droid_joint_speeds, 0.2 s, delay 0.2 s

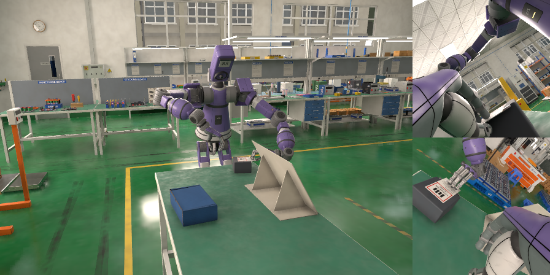R joints 119 52 -116 99 120 -40 -54, 489 -144 200, 9 -1 -100, 14 99 0, 31, tips 15 24 124, 21 70 125, 4 70 125, -13 70 122. L joints 66 44 -87 57 -9 88 50, 376 142 79, -18 -80 -58, 13 56 -82, 6, tips 15 -35 124, 21 -56 126, 4 -56 126, -13 -57 122. Torso joints 478. Base. Camera 2123 -580 691, -94 22 -24, 23 97 -2

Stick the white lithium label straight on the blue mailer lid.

[0.00, 0.00, 0.00, 0.00, 0.00, 0.00, 0.00, 0.68, 0.000, 0.000, 0.000, 0.000, 0.000, 0.000, 0.000, 0.000, 0.000, 0.000, 0.000, 0.000, 0.00, 0.00, 0.00, 0.00, 0.00, 0.00, 0.00, 1.00, 0.002, -0.004, -0.005, 0.001, 0.010, -0.005, 0.000, 0.002, -0.005, 0.000, 0.016, 0.003, 0.000, 0.000, 0.000, 0.00]
